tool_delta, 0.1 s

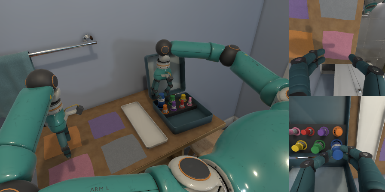R 62 497 786, -4 100 -5, -90 -5 -44, 18, tips 0 -18 145, 12 16 146, -12 18 147. L -280 452 428, -1 100 -1, 47 0 -88, 59, tips 0 39 145, 12 -38 147, -12 -38 146. Camera 593, -3 54 84, 100 5 0

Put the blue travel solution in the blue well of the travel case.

R500500503500500500485t500512496i500491497m500488496 L500500500500500500501t500500500i500500500m500500500
